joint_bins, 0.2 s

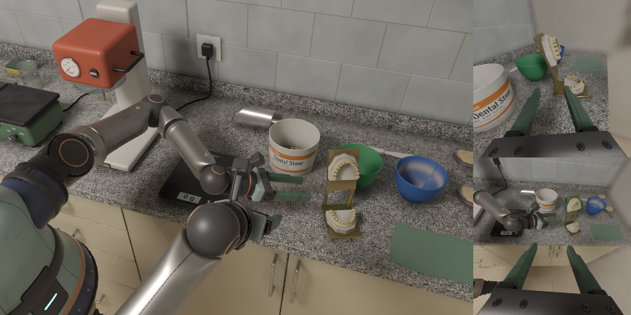R joints 96 -7 -57 58 -86 75 -20, 485 200 255, 7 74 -66, 100 -9 0, 61. L joints 44 78 -55 120 5 -69 -91, 531 458 80, 82 47 -32, 50 -87 1, 47. Torso joints 281. Camera 602 -279 829, -23 71 -67, 95 31 0

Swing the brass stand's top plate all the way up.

128 128 128 128 128 128 128 194 128 129 128 129 128 128 128 190 128
